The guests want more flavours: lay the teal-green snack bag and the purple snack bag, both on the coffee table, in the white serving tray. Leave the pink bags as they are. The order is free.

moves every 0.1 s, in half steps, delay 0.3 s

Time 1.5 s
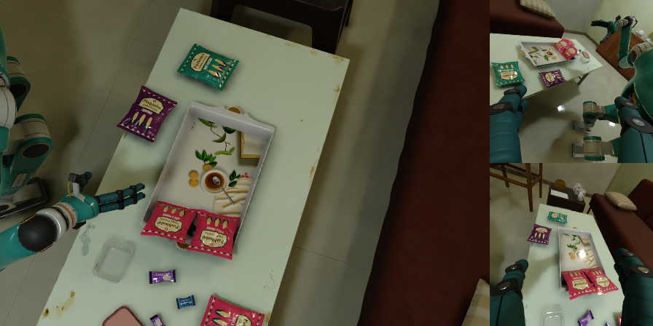C566 R444847391550554567586466463126t500425646i512574647m488574647e366872359 L414845543525549416419463454126t500575645i512426647m488426647e352872604

hold
R500494500 L500494500e496490503
R498480499e498482499 L498478499e490470506
R498462499501500498500e497466496 L496460498501500498500e486448506
R498450499e499456493 L498448499e487438504
R500448500e502452492 L500448500e489438503
R500456500e501456494 L502456501e488444501
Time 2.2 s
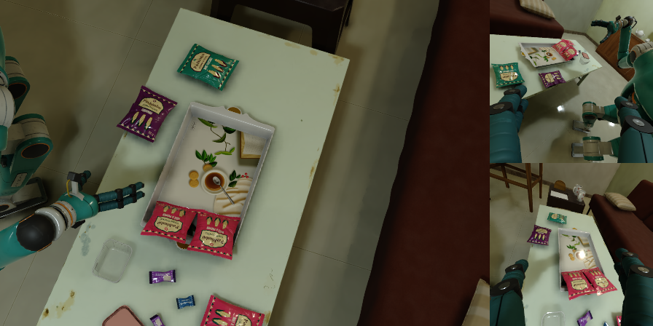C566 R444844391550554567586466463126t500425646i512574647m488574647e366870359 L414841543525549416419463454126t500575645i512426647m488426647e351869604

R500462500e497460496 L502462501e487450498
R502464501e497460496 L500466500e486452497
R502472501499500502500e496464500 L502476501499500502500e484458496
R502488501e495478502 Le486474497
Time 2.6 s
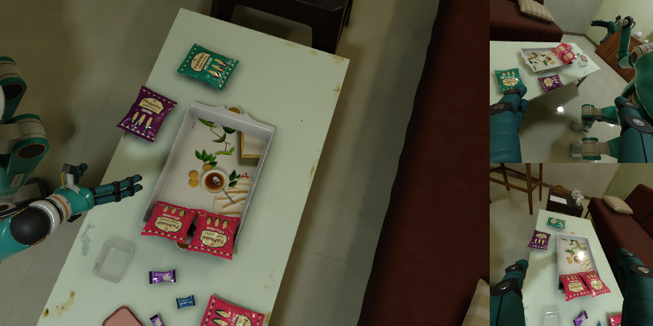C566 R444833391551554567586465463126t500425646i512574647m488574647e366861357 L414831543525549417419464454126t500575645i512426647m488426647e349856605

hold
hold
hold
hold
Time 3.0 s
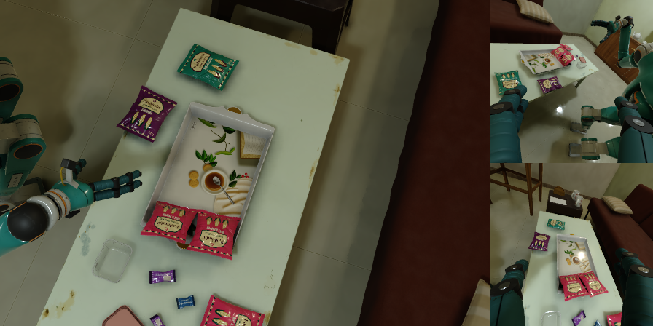C566 R444829391550554567586466463126t500425646i512574647m488574647e365853357 L414826543525549416419463455126t500575645i512426647m488426647e345847604

R505506512502498501500
R513518527504498502500
R524532546507498504500
R531546563511496505500
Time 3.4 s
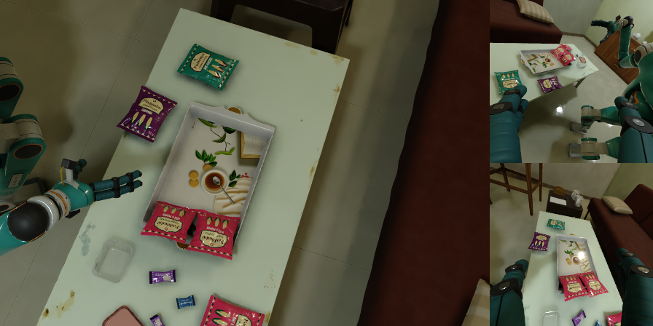C566 R444829391550554567587466463126t500425646i512574647m488574647e365853357 L414827543524549416419463455126t500575645i512426647m488426647e345847604

R534558578512494506500
R535566585513492509500
R531572590515492510500
R524574589515492510500
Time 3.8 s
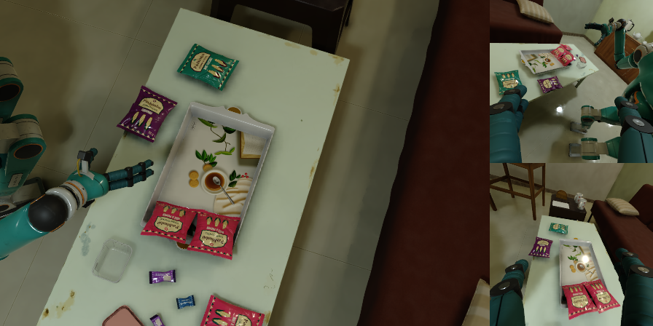C566 R450837403546552572589471463126t500425646i512574647m488574647e368858360 L414827543525549416419463454126t500575645i512426647m488426647e345847604

R519578586515494510500
R515580584515494510500
R511582584512496511500
R506584584508498511500
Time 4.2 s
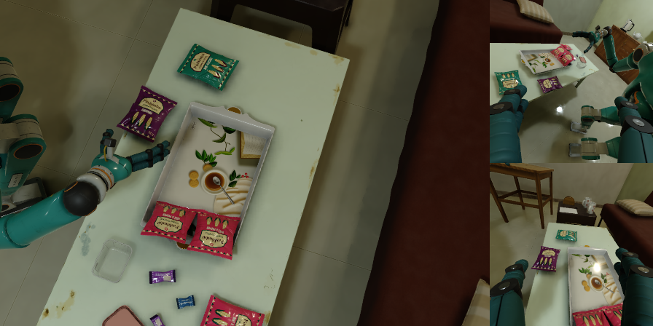C566 R456853422538547580592482467126t500425646i512574647m488574647e372868368 L414827543525549416419463454126t500575645i512426647m488426647e345847604

R501584581503500511500e490540555
R498586582500504509500e486538558
R494586582494508508500e479532554
R490586580487514509500e475528553
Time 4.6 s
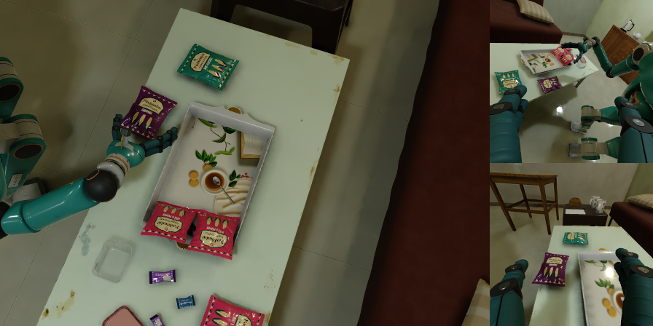C566 R458869439533542584594491468126t500425646i512574647m488574647e372877379 L414827543525549416419463454126t500575645i512426647m488426647e345847605

R488586577479518510500e476526555
R484584575473520509500e477526562
R484574566473520509500e482524565
R486562554475518510500e488520563
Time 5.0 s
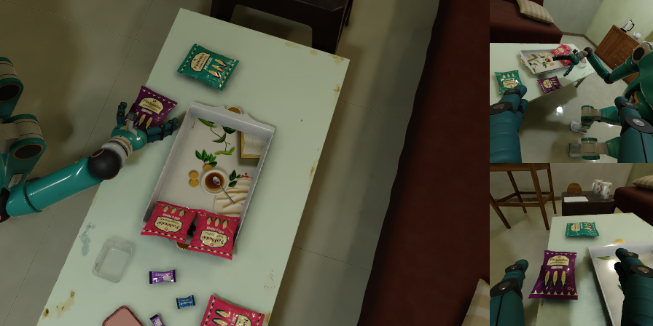C566 R457891458535550579592496461126t500425646i512574647m488574647e368885392 L414827543525549416419463454126t500575645i512426647m488426647e345847605

R490546537480512508500
R494528524487508504500
R497514510492504503500
hold
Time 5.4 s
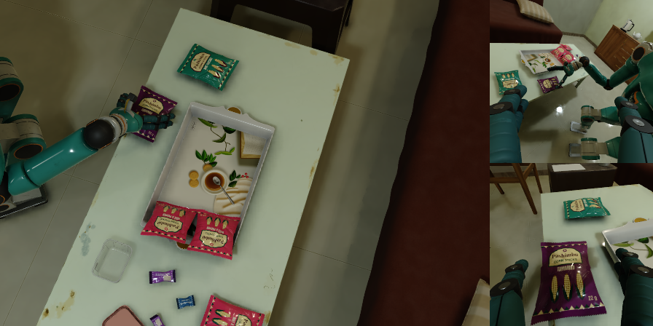C566 R453907472541566563587494450126t500425646i512574647m488574647e364890405 L414826543525549416419463455126t500575645i512426647m488426647e346847605

hold
R496512495
R492524494
R490534493
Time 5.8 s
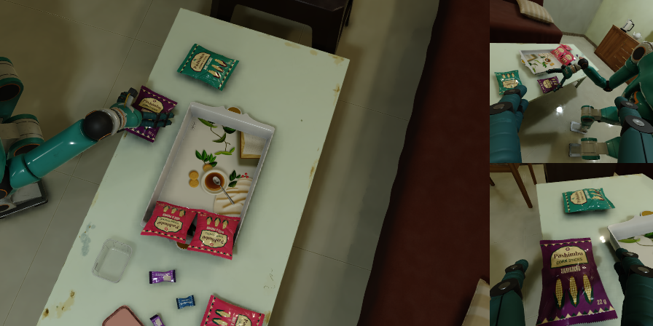C566 R453910474541570559585493448126t500425646i512574647m488574647e364891410 L414826543525549416419463454126t500575645i512426647m488426647e345847605

R492536494
R496532495e486498502
R499524497e491500504
R500518500e496500503
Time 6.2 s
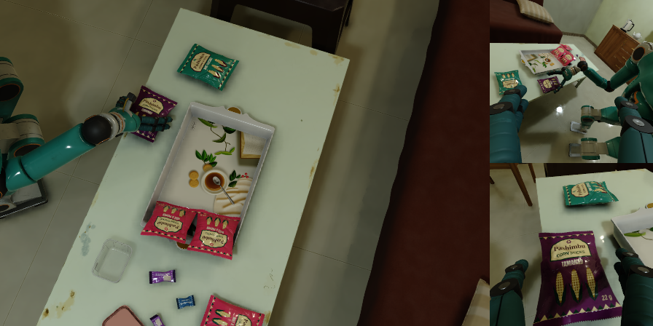C566 R451915472541570559586493449126t500425646i512574647m488574647e361890408 L414827543525549416419463454126t500575645i512426647m488426647e345847605

R500512500e499500502
R500506500
hold
hold
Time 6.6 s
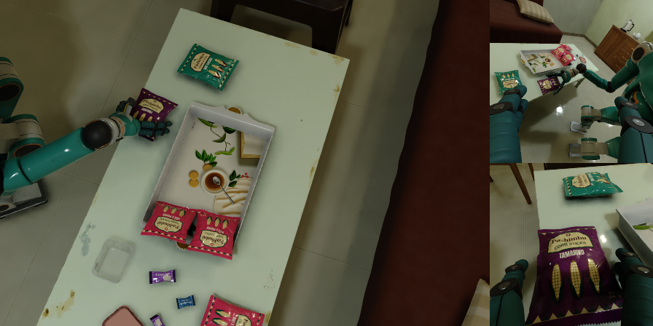C566 R451920472541570559586493449126t500425646i512574647m488574647e359890408 L414827543525549416419463455126t500575645i512426647m488426647e345847605

hold
hold
hold
hold
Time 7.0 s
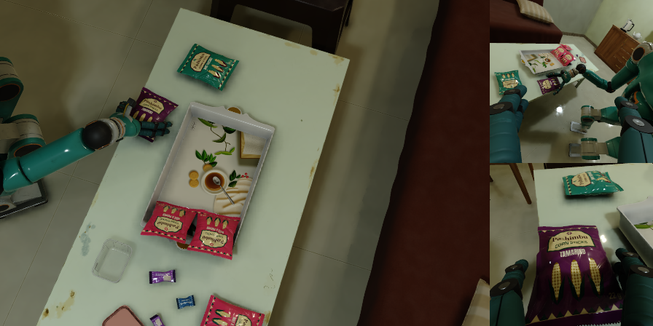C566 R451921472541570559586493449126t500425646i512574647m488574647e359890409 L414826543525549416419463455126t500575645i512426647m488426647e345847605

R500498500t500507500i500494500m500494500
R500496500t500512500i500488500m500488500
Rt500511500i500489500m500489500
Rt500509499i500490499m500489499
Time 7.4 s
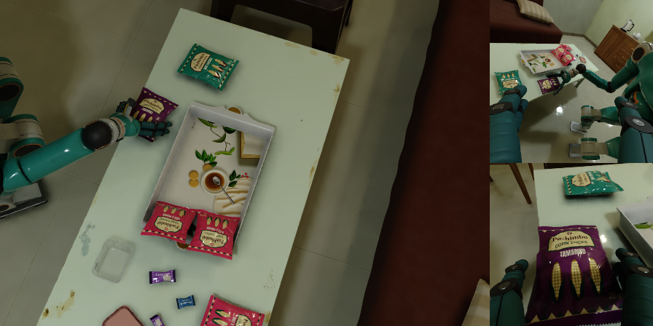C566 R451921472541570559586493449126t500425646i512573647m488573647e359890409 L414826543525549416419463455126t500575645i512426647m488426647e345847605

Rt500507500i500489500m500489500
Rt500505500i500489500m500488500
Rt500506500i500495500m500495500
Rt500507500i500496500m500495500
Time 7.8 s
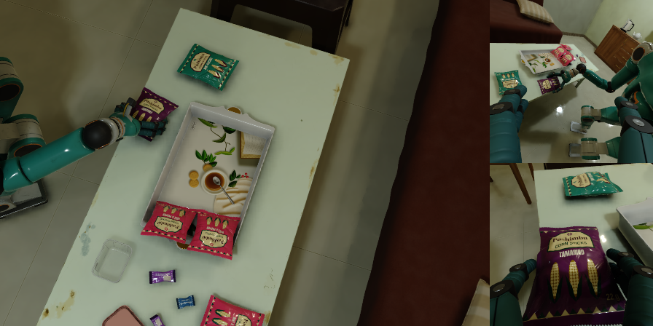C566 R451920472541570559586493449102t500440646i512558647m488559647e359890409 L414826543525549416419463455126t500575645i512426647m488426647e345847605

Rt500498500i500499500m500498500
Rt500500501i500495500m500494500
Rt500505500i500491500m500490500
R500500500t500509500i500490500m500489500
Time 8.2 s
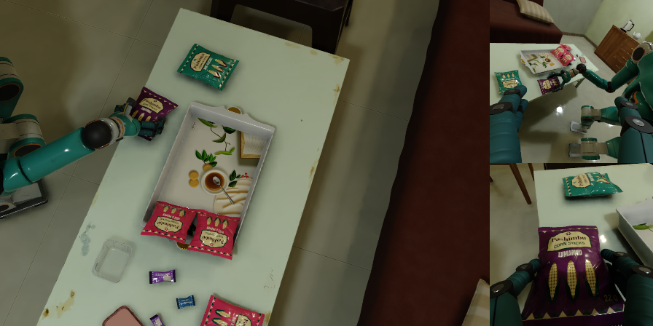C566 R451920472541570559586493449089t500446646i512551647m488553646e359890409 L414827543525549416419463455126t500575645i512426647m488426647e345847605

R500488500t500509500i500491500m500489501
R500476500t500507500i500493500
R504460497t500504500m500495500
R506452492m500496500
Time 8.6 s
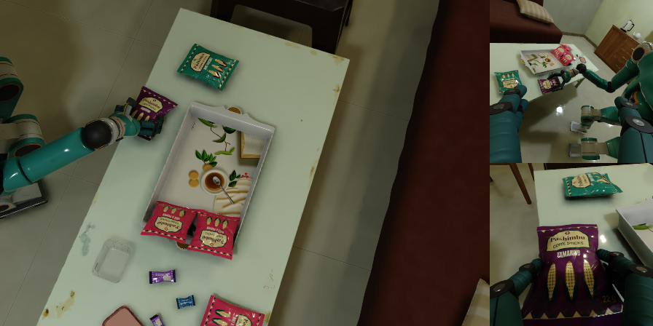C566 R451920472541570559586493449078t500450646i512544647m488546646e359890409 L414827543525549416419463455126t500575645i512426647m488426647e345847605

R514452485e526500493
R520458479i500497500e530498490
R520470479e527498487
R516482481t500501500e520498488
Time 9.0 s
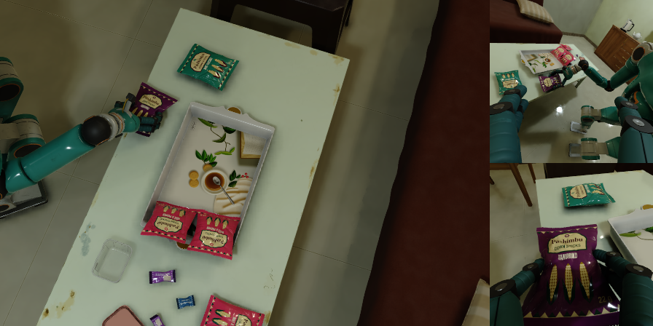C566 R452911471541570559585493449070t500453646i512540647m488540647e362890407 L414826543525549416419463455126t500575645i512426647m488426647e345847605

R509492491e512498495
R504496497i500499500e505498498
Re502500501
hold
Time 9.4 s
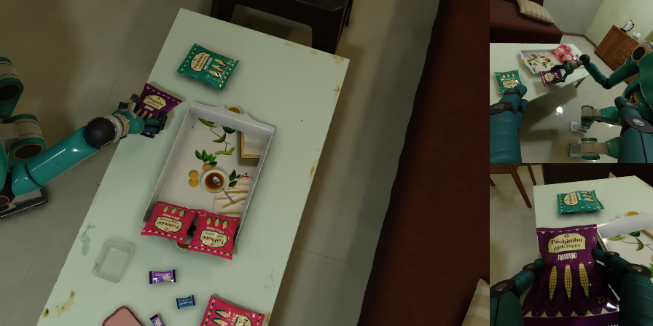C566 R456905467541570559586493449069t500453646i512539647m488539647e367890405 L414827543525549416419463455126t500575645i512426647m488426647e345847605

hold
hold
hold
hold
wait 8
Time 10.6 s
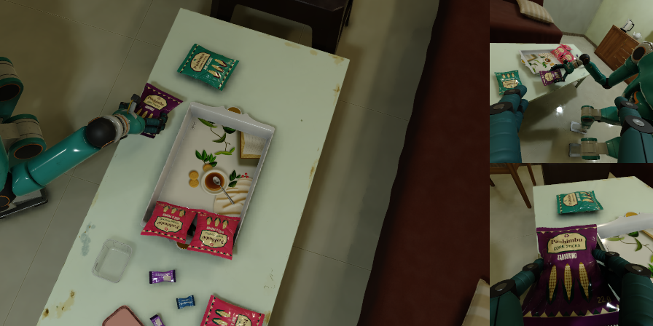C566 R456905466541570559585493449069t500453646i512539647m488539647e367890405 L414827543525549416419463455126t500575645i512426647m488426647e345847605

hold
hold
hold
hold
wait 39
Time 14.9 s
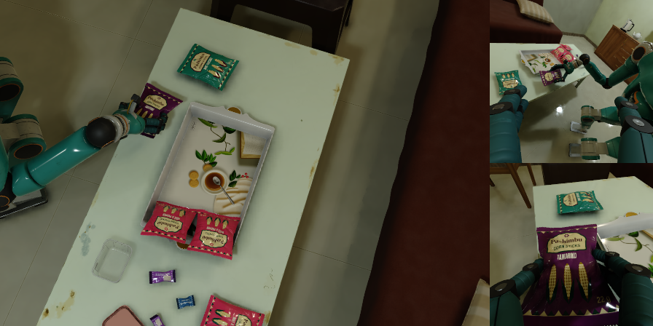C566 R456905466541570559585493449069t500453646i512539647m488539647e367890405 L414827543525549416419463455126t500575645i512426647m488426647e345847605

hold
hold
hold
hold
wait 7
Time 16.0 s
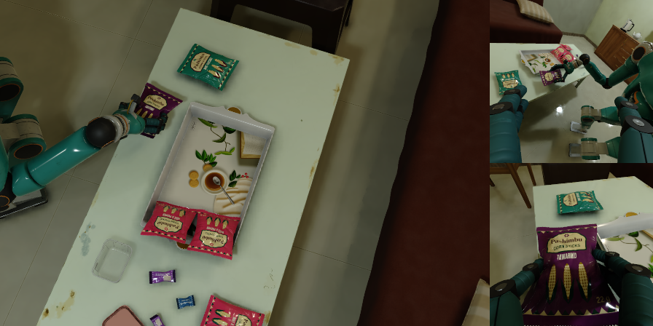C566 R456905466541570559585493449069t500453646i512539647m488539647e367890405 L414827543525549416419463455126t500575645i512426647m488426647e345847605

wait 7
R510494489497504501500
R521488477497510501500
R527482469496520503500
R529482465495530506500e511506522
R533480465494540508500e515508537
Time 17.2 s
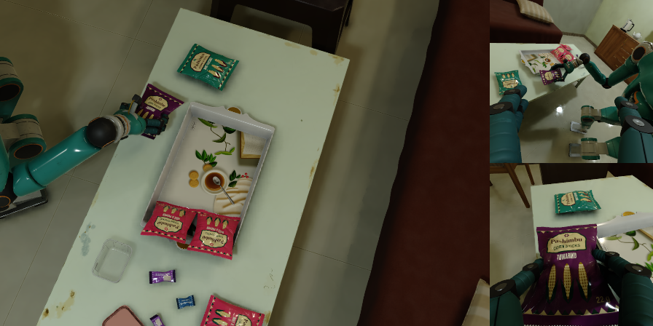C566 R458904465542570557584493447069t500453646i512539647m488539647e368890404 L414826543525549416419463455126t500575645i512426647m488426647e345847605

R533482465494544508500e520510540
R534482464492546507500e525508540
R533484465494546508500e537500510
R534486468496542507500e563478433
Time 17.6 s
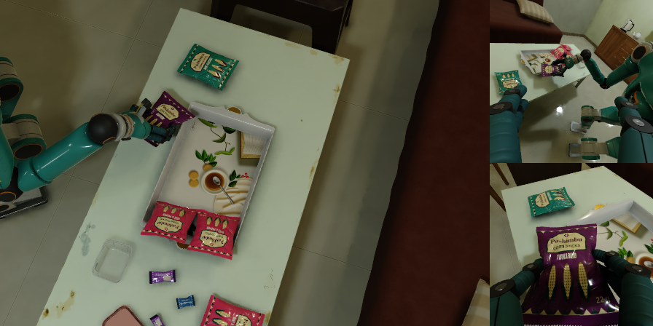C566 R464900457551574543569494428069t500453646i512539647m488539647e371891408 L414826543525549416419463454126t500575645i512426647m488426647e345847604

R532490467496540507500e586452375
R532494464497542505500e595430371
R533494465501544503500e592420394
R534498464502544501500e588412415
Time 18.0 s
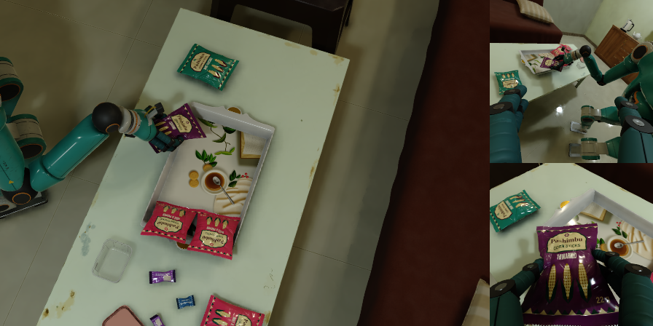C566 R472897449558578522543493410069t500453646i512539647m488539647e380890407 L414827543525549416419463455126t500575645i512426647m488426647e345847604

R534500464503544499500e585410435
R534506464502544496500e583408452
R536512465501544494500e579412468
R535516466500542491500e569422484
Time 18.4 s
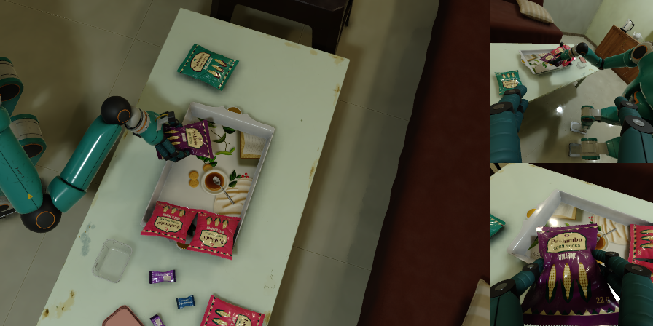C566 R479896440561579501512493401069t500453646i512539647m488539647e400873383 L414826543525549416419463454126t500575645i512426647m488426647e345847605

R532522467500536491500e558434496
R530530468499526493500e547442499
R526536471499516493500e538448501
R520542479498508495500e534452504
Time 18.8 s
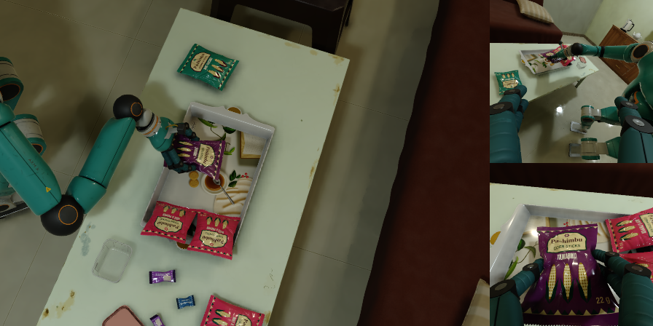C566 R486898433564575484483493402069t500453646i512539647m488539647e417855376 L414827543525549416419463455126t500575645i512426647m488426647e345847605

R514548485499502497500e536454509
R509550491e534460513
R503546495e531470518
R498536499e526478520
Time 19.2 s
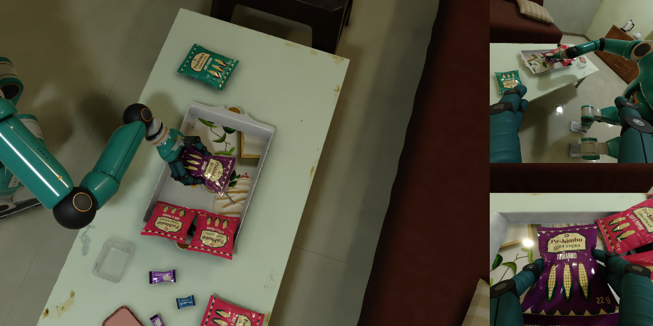C566 R492906426565571473469493405069t500453646i512539647m488539647e426843376 L414826543525549416419463454126t500575645i512426647m488426647e345847605

R498524499e517486515
R500512500e511492510
hold
hold
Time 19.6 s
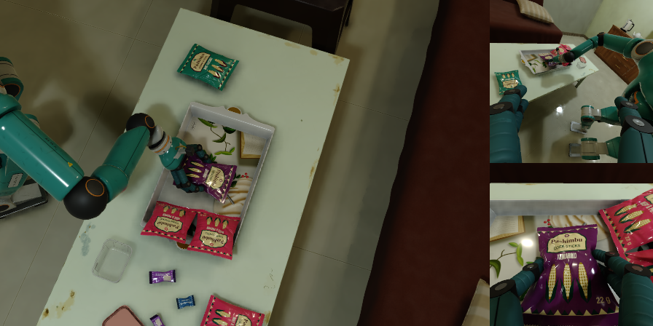C566 R493915425566571474469493405069t500453646i512539647m488539647e432837380 L414826543525549416419463454126t500575645i512426647m488426647e345847605

hold
hold
hold
hold
hold
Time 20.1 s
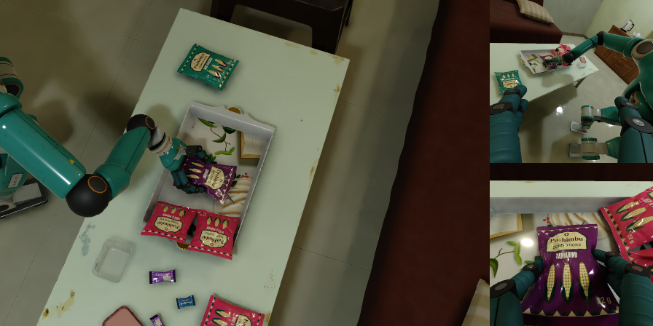C566 R493916425566571474469493405069t500453646i512539647m488539647e434836381 L414826543525549416419463455126t500575645i512426647m488426647e345847605

hold
hold
hold
hold
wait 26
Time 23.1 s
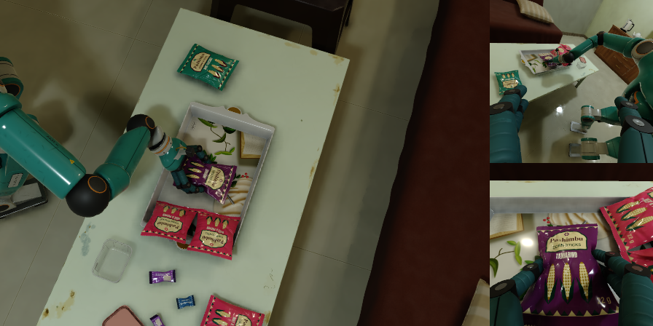C566 R493916425566571474470493405069t500453646i512539647m488539647e434836381 L414827543525549416419463455126t500575645i512426647m488426647e345847605

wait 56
Rt500499500i500502500m500502500
R500498500t500493500i500511500m500510500
Rt500488500i500519500m500519500
R500494500t500488499i500518499m500518499
R500482500i500512499m500512499
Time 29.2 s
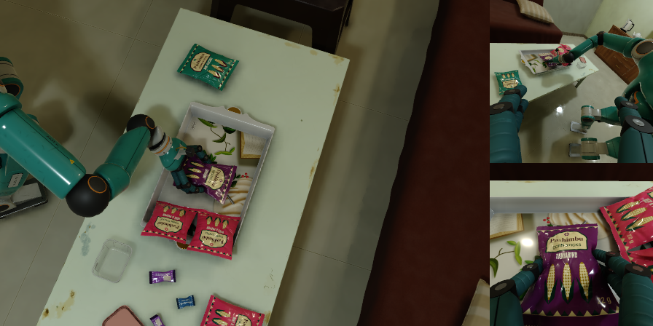C566 R493916425566571474470493405070t500452646i512539647m488540647e434836381 L414827543525549416419463455126t500575645i512426647m488426647e345847605

R500464500
R500448504t500499500
R500440513
R500448540499498497500
